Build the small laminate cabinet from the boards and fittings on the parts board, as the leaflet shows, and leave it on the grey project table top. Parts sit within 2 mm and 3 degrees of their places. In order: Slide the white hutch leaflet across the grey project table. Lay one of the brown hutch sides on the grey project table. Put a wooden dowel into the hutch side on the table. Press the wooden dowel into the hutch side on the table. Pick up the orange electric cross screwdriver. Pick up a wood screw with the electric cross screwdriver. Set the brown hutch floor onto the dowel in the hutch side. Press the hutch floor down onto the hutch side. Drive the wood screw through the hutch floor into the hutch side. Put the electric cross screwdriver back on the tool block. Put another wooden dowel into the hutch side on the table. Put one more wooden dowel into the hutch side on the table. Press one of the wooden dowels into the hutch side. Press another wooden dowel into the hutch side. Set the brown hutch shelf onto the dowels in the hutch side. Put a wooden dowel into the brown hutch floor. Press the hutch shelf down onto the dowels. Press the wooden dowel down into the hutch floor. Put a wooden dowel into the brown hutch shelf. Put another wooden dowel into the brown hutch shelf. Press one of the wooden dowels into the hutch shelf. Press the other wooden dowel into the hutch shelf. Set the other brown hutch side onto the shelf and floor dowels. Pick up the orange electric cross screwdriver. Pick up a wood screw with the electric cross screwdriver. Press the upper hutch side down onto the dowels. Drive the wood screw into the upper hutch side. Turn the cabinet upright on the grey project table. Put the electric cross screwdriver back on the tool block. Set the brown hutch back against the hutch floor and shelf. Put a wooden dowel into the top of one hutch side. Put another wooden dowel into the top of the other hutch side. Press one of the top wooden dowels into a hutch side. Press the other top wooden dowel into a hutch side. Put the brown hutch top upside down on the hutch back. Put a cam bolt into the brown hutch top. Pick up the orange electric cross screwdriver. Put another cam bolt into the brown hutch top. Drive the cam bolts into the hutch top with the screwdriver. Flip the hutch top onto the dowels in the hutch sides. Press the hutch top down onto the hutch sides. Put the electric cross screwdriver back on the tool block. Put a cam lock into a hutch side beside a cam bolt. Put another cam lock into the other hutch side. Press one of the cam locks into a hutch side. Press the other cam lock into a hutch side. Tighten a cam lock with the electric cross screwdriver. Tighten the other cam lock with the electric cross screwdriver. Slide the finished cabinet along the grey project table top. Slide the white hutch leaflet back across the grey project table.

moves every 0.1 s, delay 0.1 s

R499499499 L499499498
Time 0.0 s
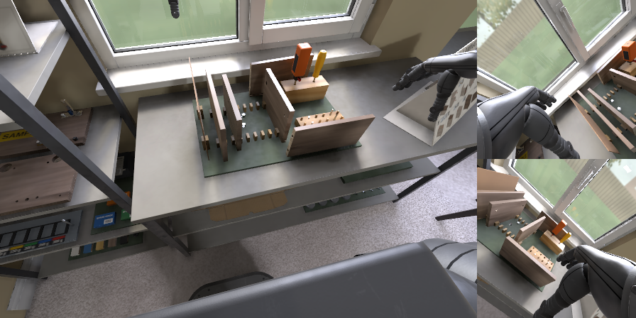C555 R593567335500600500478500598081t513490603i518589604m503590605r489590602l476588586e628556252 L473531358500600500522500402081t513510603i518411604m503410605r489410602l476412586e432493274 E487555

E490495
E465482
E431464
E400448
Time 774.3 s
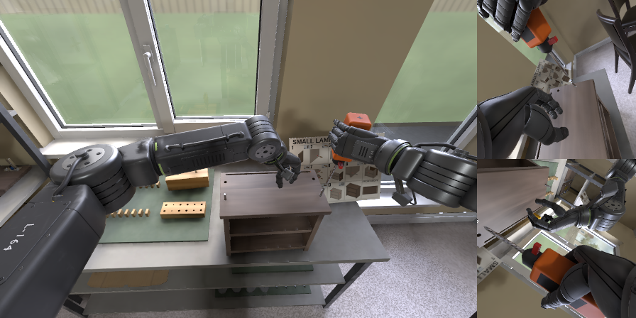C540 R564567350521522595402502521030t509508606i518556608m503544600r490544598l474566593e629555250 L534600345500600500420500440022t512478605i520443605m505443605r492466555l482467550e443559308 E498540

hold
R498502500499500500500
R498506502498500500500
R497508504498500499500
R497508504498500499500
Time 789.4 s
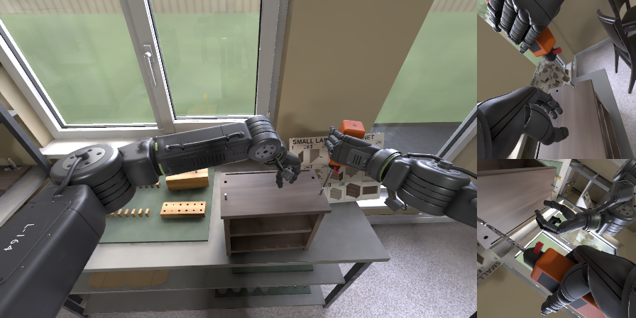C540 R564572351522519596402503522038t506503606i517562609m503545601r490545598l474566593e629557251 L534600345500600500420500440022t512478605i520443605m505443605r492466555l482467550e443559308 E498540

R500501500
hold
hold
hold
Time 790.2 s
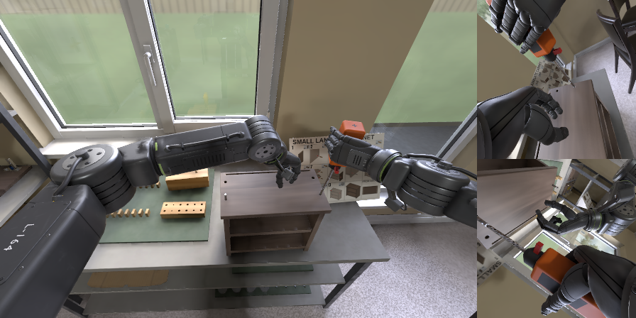C540 R564572351522519596402503522038t506503606i517562609m503545601r490545598l474566593e628557251 L534600345500600500420500440022t512478605i520443605m505443605r492466555l482467550e443559308 E498540

R500500499
hold
R500501499
hold
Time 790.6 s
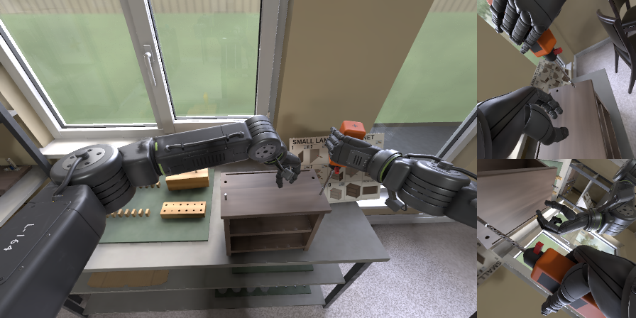C540 R564572351522519596402503522038t506503606i517562609m503545601r490545598l474566593e629557251 L534600345500600500420500440022t512478605i520443605m505443605r492466555l482467550e443559308 E498540

R500502500
hold
hold
hold
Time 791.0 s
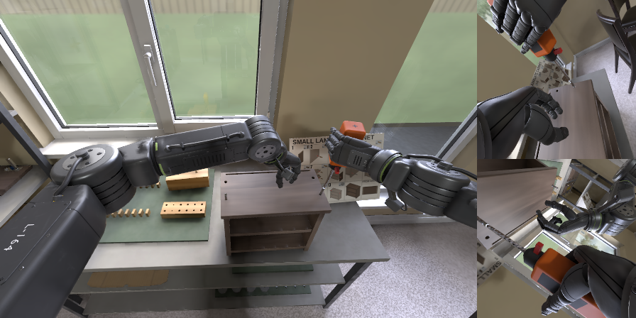C540 R565573351522519596402503521038t505503606i517562609m503545601r490545598l473566593e629557251 L534600346500600500420500440022t512478605i520443605m505443605r492466555l482467550e443560308 E498540

hold
hold
hold
R500502500500500499500
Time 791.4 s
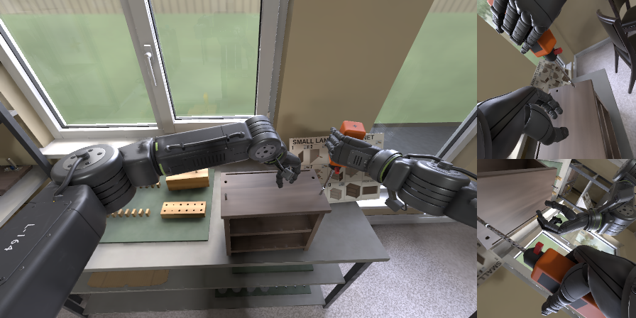C540 R565573351522519596402503521038t505503606i517562609m503545601r490545598l473566593e629557251 L534600346500600500420500440022t512478605i520443605m505443605r492466555l482467550e444560308 E498540

hold
hold
hold
hold
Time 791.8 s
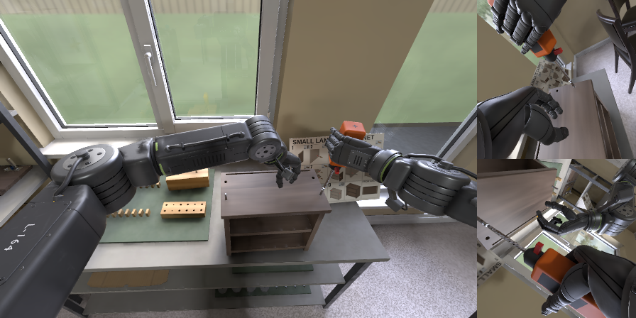C540 R565573351521519596402503521038t505503606i517562609m503545601r490545598l473566593e629557251 L534600346500600500420500440022t512478605i520443605m505443605r492466555l482467550e444560308 E498540

hold
R500501500
hold
hold
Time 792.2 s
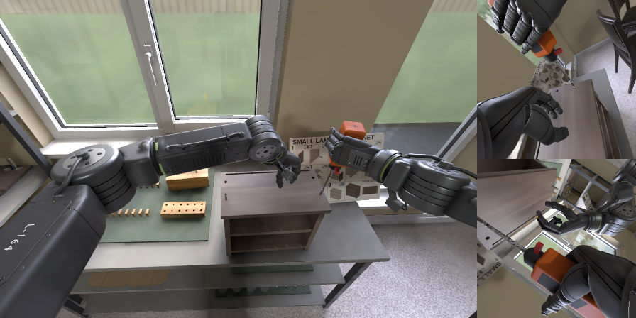C540 R565573351521519596402503521038t505503606i517562609m503545601r490545598l473566593e629557251 L534600346500600500420500440022t512478605i520443605m505443605r492466555l482467550e444559308 E498540

hold
hold
hold
hold
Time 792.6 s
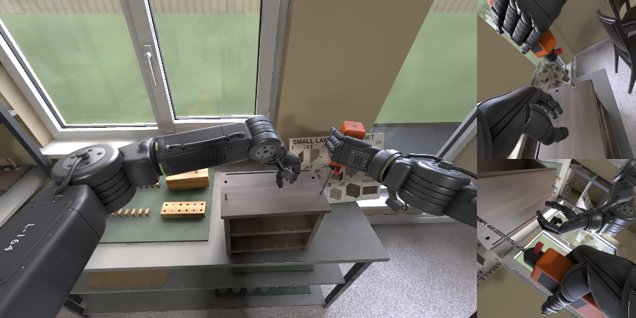C540 R565573351521519596402503521038t505503606i517562609m503545601r490545598l473566593e629557251 L534600346500600500420500440022t512478605i520443605m505443605r492466555l482467550e444559308 E498540

hold
hold
hold
hold
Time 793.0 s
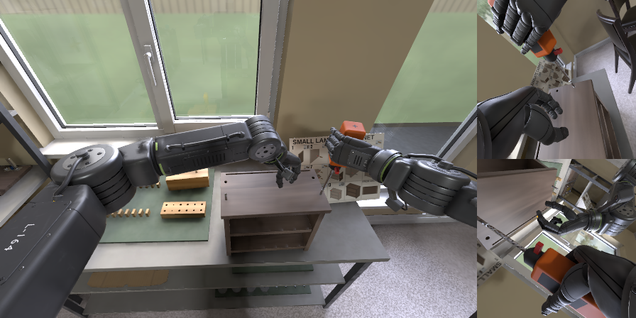C540 R565573351521519596402503521038t505503606i517562609m503545601r490545598l473566593e629557251 L534600346500600500420500440022t512478605i520443605m505443605r492466555l482467550e443559308 E498540

hold
hold
hold
R500502500
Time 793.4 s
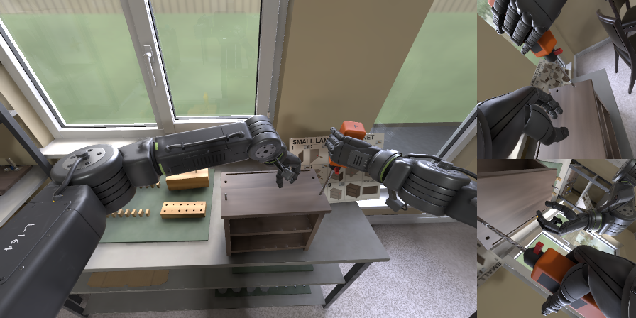C540 R565573351521519596402503521038t506503606i517562609m503545601r490545598l473566593e629557251 L534600346500600500420500440022t512478605i520443605m505443605r492466555l482467550e443559308 E498540

R500503500
hold
R500504500
R500504501
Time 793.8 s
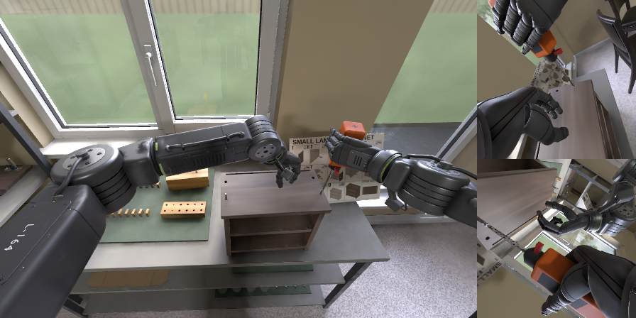C540 R565573351521519596402503521038t505503606i517562609m503545601r490545598l473566593e629557251 L534600346500600500420500440022t512478605i520443605m505443605r492466555l482467550e444560308 E498540

hold
hold
hold
hold
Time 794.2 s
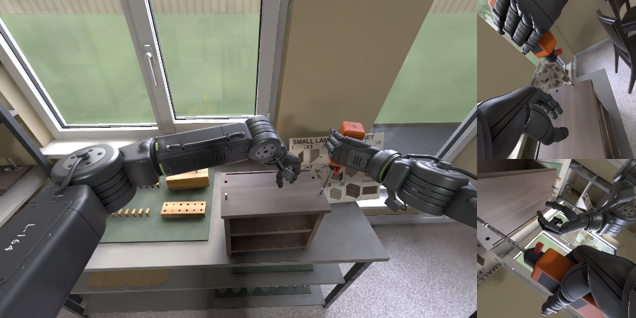C540 R565573352521519596402503521038t505503606i517562609m503545601r490545598l473566593e629557252 L534600346500600500420500440022t512478605i520443605m505443605r492466555l482467550e444560309 E498540

hold
hold
hold
hold
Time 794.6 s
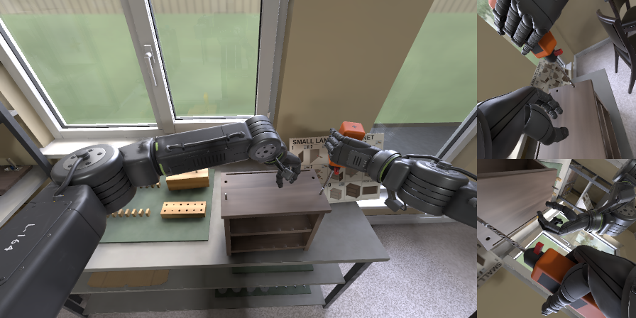C540 R565573352521520596402503521038t505503606i517562609m503545601r490545598l473566593e629557251 L534600346500600500420500440022t512478605i520443605m505443605r492466555l482467550e444560308 E498540

hold
hold
hold
hold
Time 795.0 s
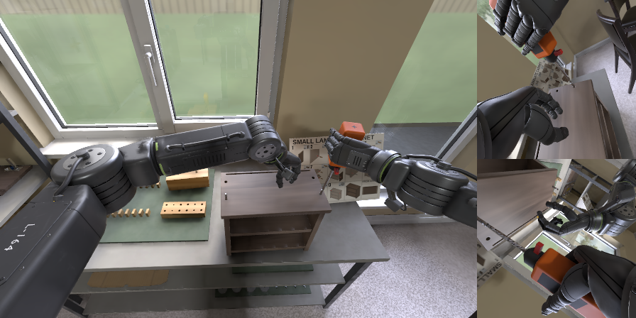C540 R565573352521519596402503521038t505503606i517562609m503545601r490545598l473566593e629557251 L534600346500600500420500440022t512478605i520443605m505443605r492466555l482467550e444560308 E498540

hold
hold
hold
hold
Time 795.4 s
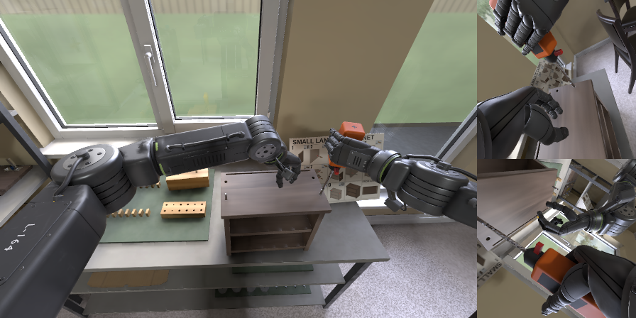C540 R565573352521519596402503521038t505503606i517562609m503545601r490545598l473566593e629557251 L534600346500600500420500440022t512478605i520443605m505443605r492466555l482467550e444560308 E498540

hold
hold
hold
R500503500
R500504501
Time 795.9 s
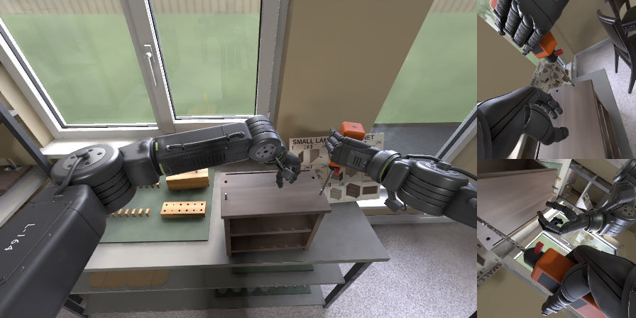C540 R565573352521519596402503521038t505503606i517562609m503545601r490545598l473566593e629557251 L534600346500600500420500440022t512478605i520443605m505443605r492466555l482467550e444560308 E498540

hold
R501505501
hold
R501506502
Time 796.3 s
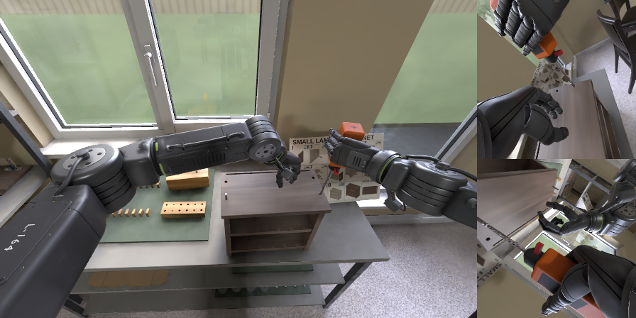C540 R565574352521519596402503520038t505503606i517562609m503545601r490545598l473566593e629557252 L534600346500600500420500440022t512478605i520443605m505443605r492466555l482467550e444560309 E498540

hold
hold
hold
hold
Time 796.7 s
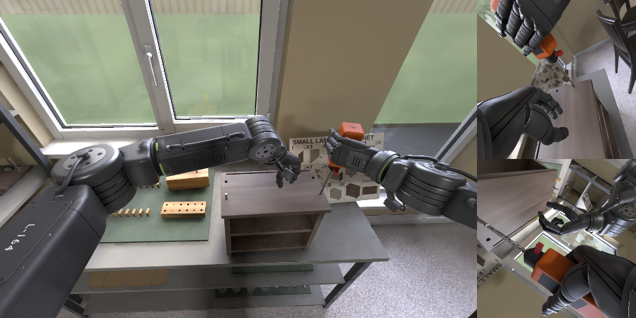C540 R565574352521520596402503520038t505503606i517562609m503545601r490545598l473566593e629557252 L534600346500600500420500440022t512478605i520443605m505443605r492466555l482467550e444560309 E498540

hold
hold
hold
hold
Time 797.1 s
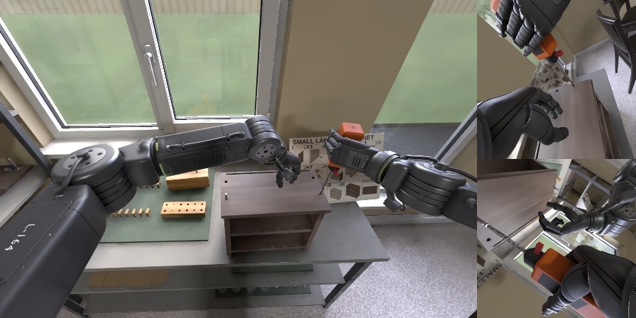C540 R565574352521520596402503520038t505503606i517562609m503545601r490545598l473566593e629557252 L534600346500600500420500440022t512478605i520443605m505443605r492466555l482467550e444560309 E498540

hold
hold
R501503501
hold
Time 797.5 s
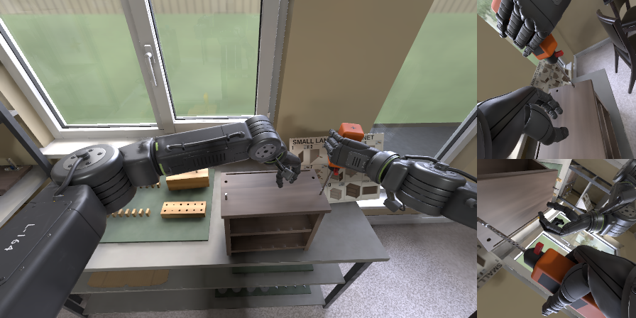C540 R565574352520520596402503520038t505503606i517562609m503545601r490545598l473566593e629557252 L534600346500600500420500440022t512478605i520443605m505443605r492466555l482467550e444560309 E498540

hold
hold
hold
R501504501
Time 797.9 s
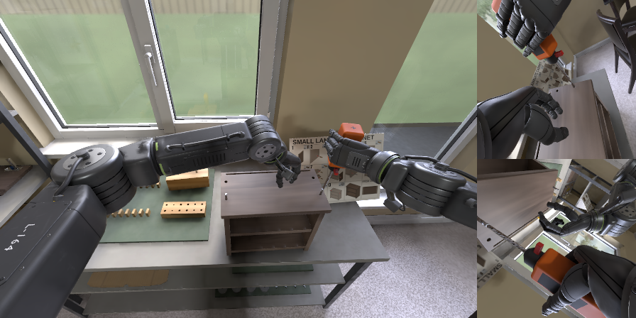C540 R565574352520520596402503520038t505503606i517562609m503545601r490545598l473566593e629557252 L534600346500600500420500440022t512478605i520443605m505443605r492466555l482467550e444560309 E498540

hold
hold
R501505501
hold
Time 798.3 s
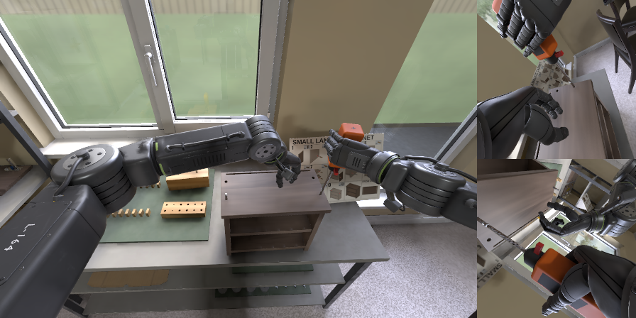C540 R565574352521520596402503520038t505503606i517562609m503545601r490545598l473566593e629557252 L534600346500600500420500440022t512478605i520443605m505443605r492466555l482467550e444560309 E498540

R501506502
R501506502
hold
R501506502
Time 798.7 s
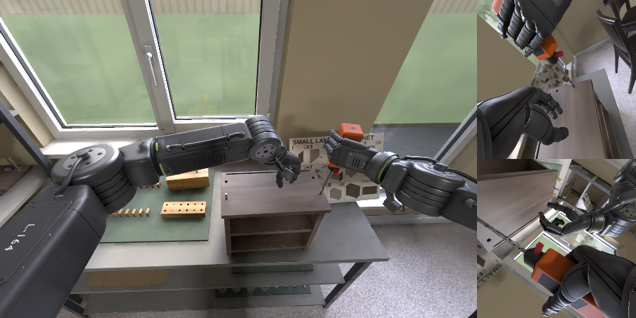C540 R565575352520520596402503520038t504503605i517562609m503545601r490545598l473566593e629557252 L534600346500600500420500440022t512478605i520443605m505443605r492466555l482467550e444560309 E498540

R501507502
hold
R502507502
hold
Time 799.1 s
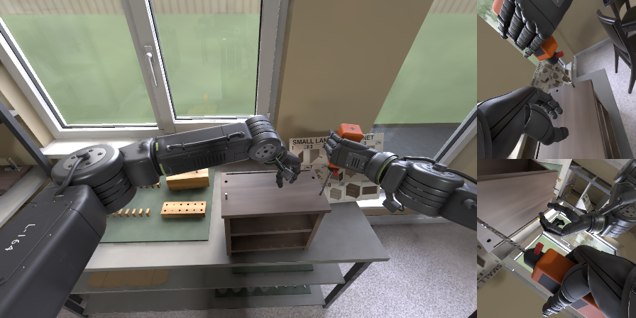C540 R564575352520520596402503520039t504502605i517562609m503545601r490545598l473566593e629557252 L534600346500600500420500440022t512478605i520443605m505443605r492466555l482467550e444560309 E498540

R502507503
R502508503
hold
R503509503
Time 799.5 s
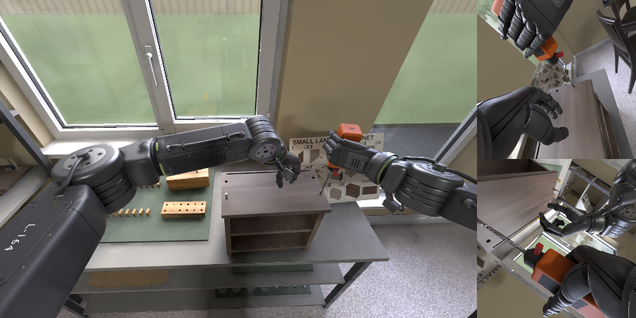C540 R564575352519520596402503519039t503502605i517562609m503545601r490546598l473566593e629558253 L534600346500600500420500440022t512478605i520443605m505443605r492466555l482467550e444560309 E498540

hold
hold
hold
R503509504
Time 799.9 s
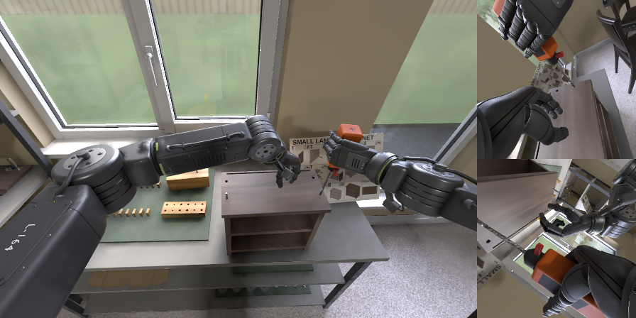C540 R564575352519519596402503519039t503502605i517562609m503545601r490546598l473566593e629558253 L534600346500600500420500440022t512478605i520443605m505443605r492466555l482467550e444560309 E498540

hold
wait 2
R503506503
R503504503
R503501503
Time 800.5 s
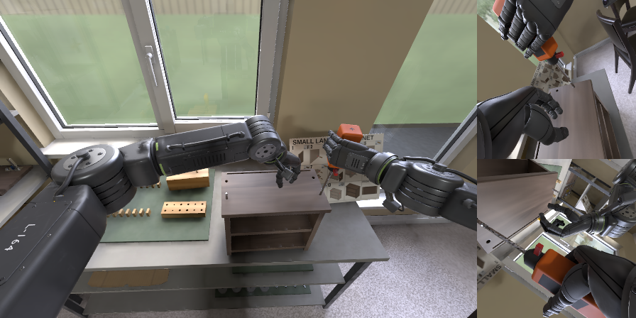C540 R564575352519520596402503519039t503502605i517562609m503545601r490546598l473566593e629558253 L534600346500600500420500440022t512478605i520443605m505443605r492466555l482467550e444560309 E498540

R503498503
R502496501
R501493500
R500489498l500498500
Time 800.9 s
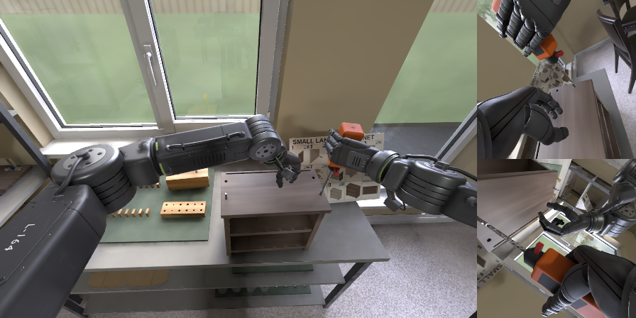C540 R565574352520520596402503520039t505502605i517562609m503545601r490545598l473566593e629557251 L534600346500600500420500440022t512478605i520443605m505443605r492466555l482467550e444559308 E498540

R499484497t498519501l499497500
R499482496l499496500
R498483496t498519501
R498486497i499481497l501499500
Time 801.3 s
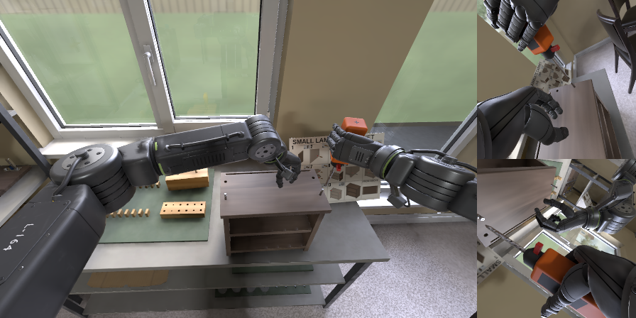C540 R565570351522519596402504521040t505500605i517561609m503545601r490545598l472563593e628556251 L534600345500600500420500440022t512478605i520443605m505443605r492466555l482467550e443559308 E498540

hold
R499495499
hold
hold
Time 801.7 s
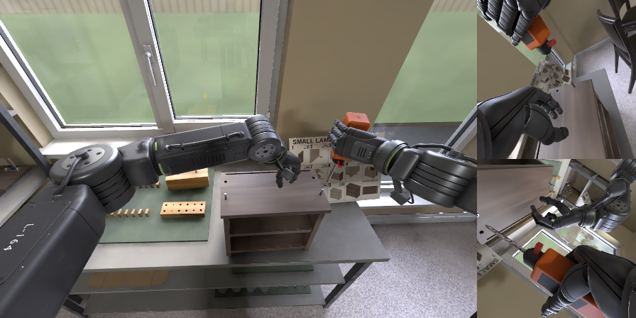C540 R565567351522519596402504521039t505502605i517561609m503545601r490545598l473563593e629556250 L534600345500600500420500440022t512478605i520443605m505443605r492466555l482467550e443559308 E498540

hold
hold
B497495500
B493487500
B488477500
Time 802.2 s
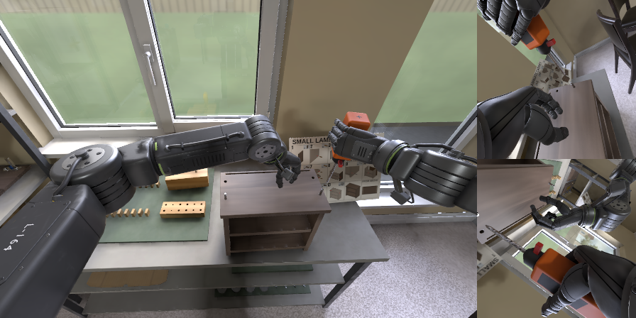C541 R565567351522519596402504521039t505502605i517561609m503545601r490545598l473563593e629556250 L534600345500600500420500440022t512478605i520443605m505443605r492466555l482467550e444559307 E498540

B483468500
B479459500
B475452500
B472447500
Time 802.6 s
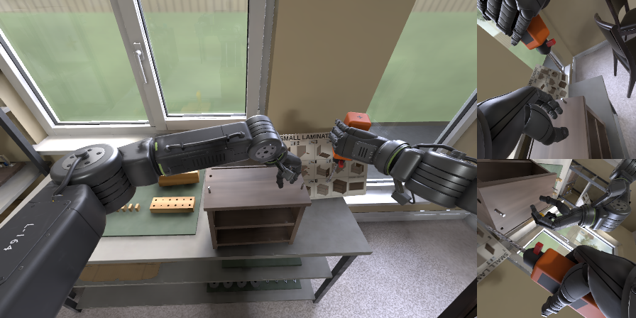C540 R565567351522519596402504521039t505502605i517561609m503545601r490545598l473563593e627556251 L534600345500600500420500440022t512478605i520443605m505443605r492466555l482467550e441559309 E498540

B470442500
B469439500
B468439500
B468440500
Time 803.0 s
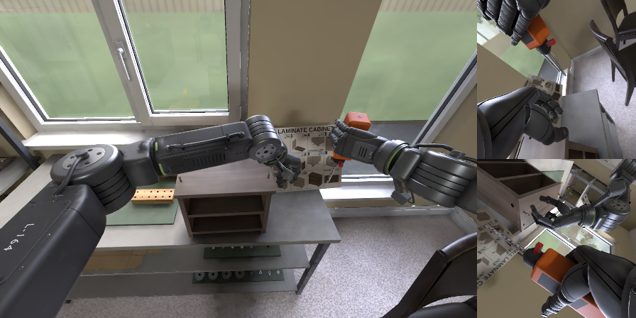C540 R565567351522519596402504521039t505502605i517561609m503545601r490545598l473563593e626556252 L534600345500600500420500440022t512478605i520443605m505443605r492466555l482467550e440559309 E498540

B469441500
B472445501
B475450500
B478457500
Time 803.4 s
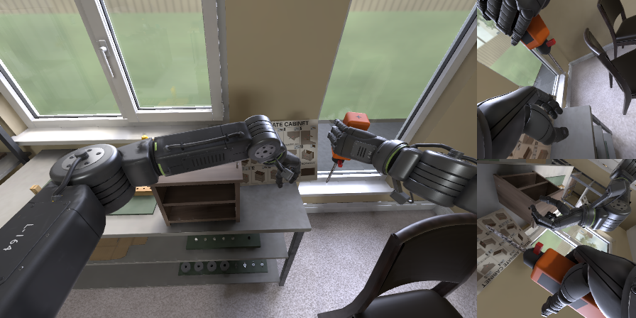C540 R564567351522519596402504521039t505502605i517561609m503545601r490545598l473563593e625556252 L533600346500600500420500440022t512478605i520443605m505443605r492466555l482467550e439559310 E498540

B481465500
B486474500
B491484500
B496493500
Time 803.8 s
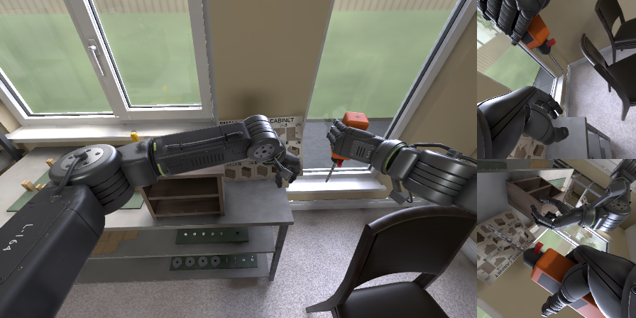C540 R564567351522519596402504521039t505502605i517561609m503545601r490545598l473563593e626556252 L533600346500600500420500440022t512478605i520443605m505443605r492466555l482467550e440560309 E498540

hold
hold
hold
hold
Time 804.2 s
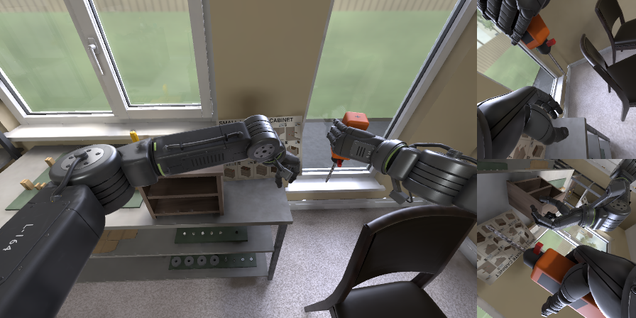C540 R564567351522519596402504521039t505502605i517561609m503545601r490545598l473563593e629556251 L533600345500600500420500440022t512478605i520443605m505443605r492466555l482467550e443559307 E498540

hold
hold
hold
hold
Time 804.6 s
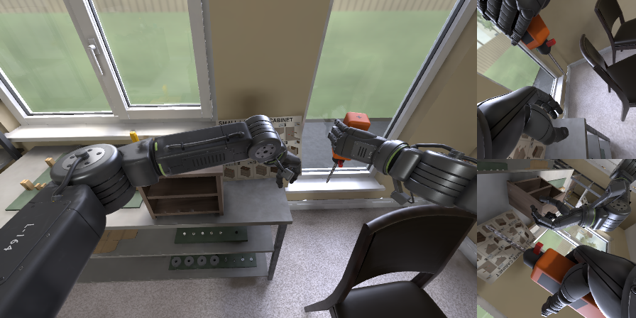C540 R565567351522519596402504521039t505502605i517561609m503545601r490545598l473563593e628556251 L533600345500600500420500440022t512478605i520443605m505443605r492466555l482467550e443559308 E498540

E508499
E528496
E549493
E558492
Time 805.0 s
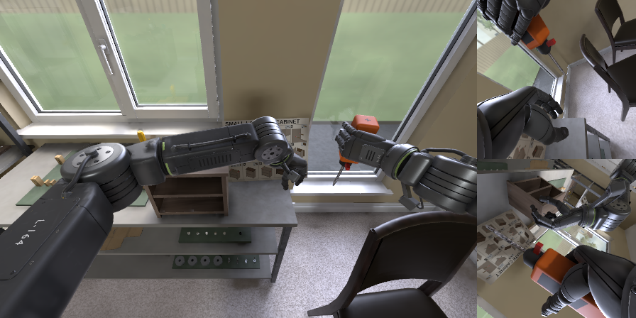C540 R571568347527519594404504527039t505502605i517561609m503545601r490545598l473563593e630556243 L540600343500600500417500445022t512478605i520443605m505443605r492466555l482467550e448560311 E501539

E545494
hold
hold
hold
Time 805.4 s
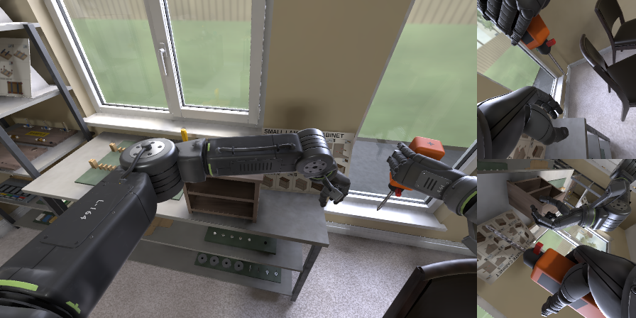C539 R592568333544519588410504544039t505502605i517561609m503545601r490545598l473563593e630557220 L560601334500600500408500461022t512478605i520443605m505443605r492466555l482467550e463560319 E512538

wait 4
Lt500503500i500496501m500499500
Lt500512501i500486502m500491502r500502510l500501503
Lt500523501i499478501m499480502r498493532l501501519
Lt500527499i498474498m499474501r497465545l498484537
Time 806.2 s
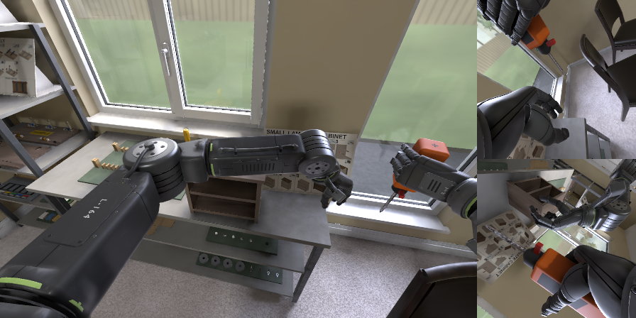C538 R592568332544519588410504544039t505502605i517561609m503545601r490545598l473563593e630557219 L561601334500600500408500461030t512482605i520437607m505441606r492467558l482467551e464560319 E512538

Lt501521497i498482497m498477498r496450535l494453534
Lr498457513l493447515
Lr501475500l497466499
Lm500498500r502488498l499485494
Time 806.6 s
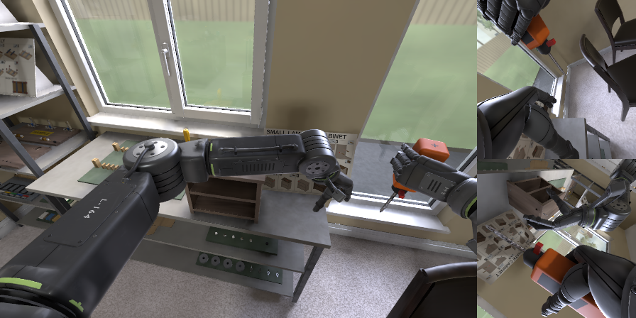C538 R592568332544519588410504544039t505502605i517561609m503545601r490545598l473563593e630557219 L561601334500600500408500461081t513509604i518412605m503412605r488422604l477427591e464560319 E512538

Lr501494499
L495501501502501501500
L486508508508505504500
L471518518517511509500l501501501e485509502
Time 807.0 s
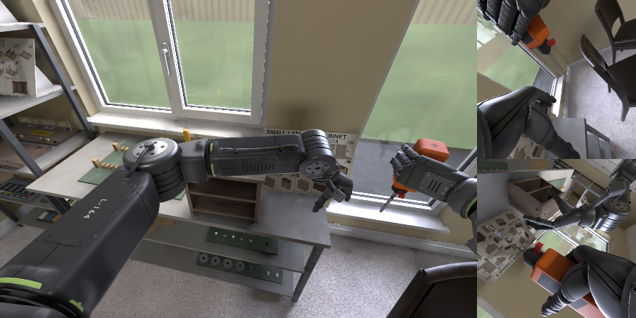C538 R592568332544519588410504544039t505502605i517561609m503545601r490545598l473563593e630557219 L561601334500600500408500462081t513511603i518411604m503410605r489410602l476413586e464560319 E512538

L453529529526518515500e472516502
L435538538535525523500l500499500e462522501
L420543543541532531500e451525498
L408543542546538539500e444527494
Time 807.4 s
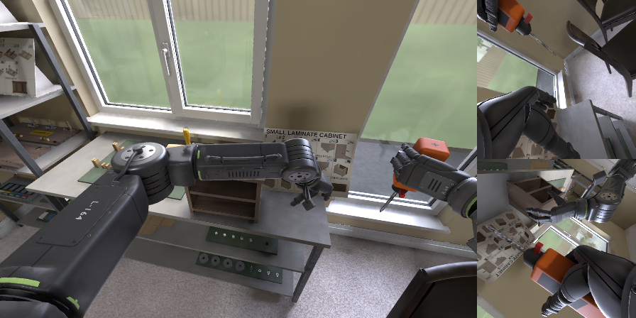C538 R592568332544519588410504544039t505502605i517561609m503545601r490545598l473563593e630556219 L548609343488596527403494477081t513511603i518411604m503410605r489410602l477413586e455564320 E512538

L401540537547542546500e438526489
L398533528547544552500e434525483
L402525517544544556500e434524477
L409517505540541558500e437520473
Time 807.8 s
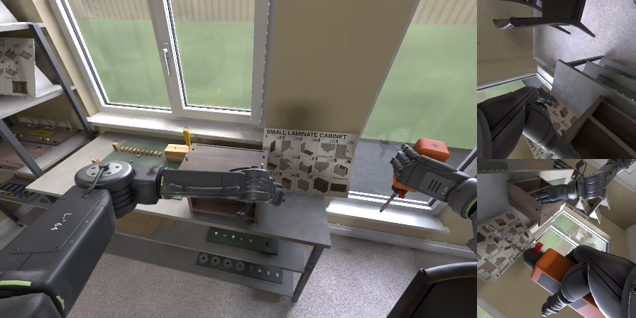C538 R592568332544519588410504544039t505502605i517561609m503545601r490545598l473563593e630556219 L517621358476557579413452508081t513511603i518411604m503410605r489410602l476413586e435573317 E512538

L421510495536538556500e442515471
L434504488531533552500e449512470
L448500484525527545500e458507473
L461498483519520536500e467504477
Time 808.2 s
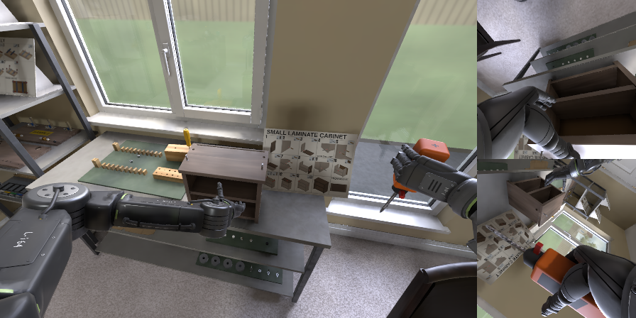C538 R593568332544519588410504544039t505502605i517561609m503545601r490545598l473563593e630557219 L490624360498507600463407506081t513511603i518411604m503410605r489410602l477413586e415578308 E512538

L474498487513513525500e479502484
L486498492507507515500
L494499496
hold
